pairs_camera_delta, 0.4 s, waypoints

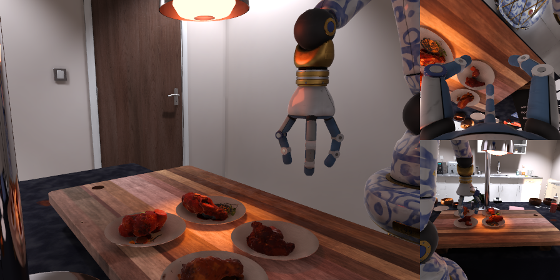R 196 43 641, 1 98 18, 71 12 -70, 75, tips 0 -46 147, 39 23 146, -39 23 147. Camera 377, 0 -98 -18

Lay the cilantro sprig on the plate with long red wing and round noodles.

done
